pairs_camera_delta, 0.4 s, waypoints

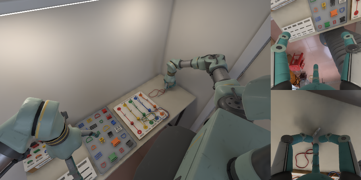R 283 -25 1070, 3 67 74, 38 68 -63, 17, tips 0 -17 132, 14 8 133, -14 8 132. L -203 222 433, 1 69 73, 62 -57 54, 142, tips 0 82 147, 71 -41 147, -71 -41 147. Base. Camera 1537, -1 -69 -73

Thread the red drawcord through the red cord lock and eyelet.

R: position x=+3 y=+7 z=+16 rotation rx=+1.7 ry=+4.1 rz=+1.9 index index_x=+0 index_y=+0 index_z=+0 middle middle_x=-1 middle_y=+1 middle_z=+0 | L: position x=+0 y=+0 z=+0 rotation rx=+0.0 ry=+0.1 rz=-0.1
